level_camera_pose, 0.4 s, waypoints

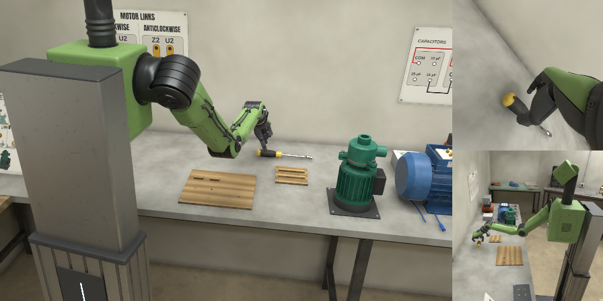R 173 721 1456, 33 94 -4, 12 0 99, 35, tips 15 13 124, 15 81 125, 6 44 74, -10 40 66. Base. Camera 767, 1 46 89, 100 -2 0
R543680614533594496512500599035t500500500i500500500m500500500r500500500 B500500500

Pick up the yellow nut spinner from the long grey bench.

R542688614532595496512500599035
